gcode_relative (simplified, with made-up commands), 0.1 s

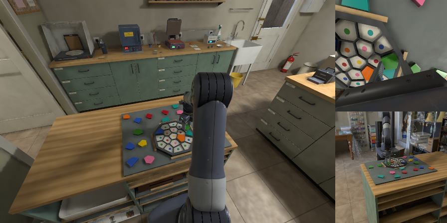R 525 -154 907, 1 0 -100, 47 -88 0, 44. Base. Camera 21 128 1532, 72 -22 -66, -29 -96 0

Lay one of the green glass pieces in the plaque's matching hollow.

G91 G1 X-0.4 Y-0.2 Z-2.1 A0.0 B0.0 C0.0 S40.9
